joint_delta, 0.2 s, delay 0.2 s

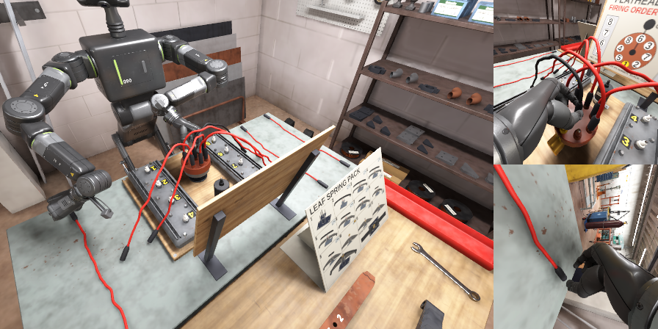R joints 87 40 -115 62 72 -108 93, 436 -461 48, -64 -6 -77, 9 -100 0, 17, tips 15 24 124, 15 69 125, 6 43 74, -10 40 66, -21 39 60. L joints 86 12 -98 101 29 -101 163, 543 -2 162, 62 -30 -72, -49 -87 -6, 1, tips 16 -36 123, 17 -60 124, 6 -45 63, -10 -43 56, -22 -42 51. Torso joints 325. Base. Camera 1198 -338 764, -53 50 -68, 66 75 5

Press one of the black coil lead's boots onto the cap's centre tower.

R502501500502500499501499t500499500i500500500m500500500r500500499l500500499 L492505522503501493477499t504467483i506533483m500500500r500500500l501501501 B500500500
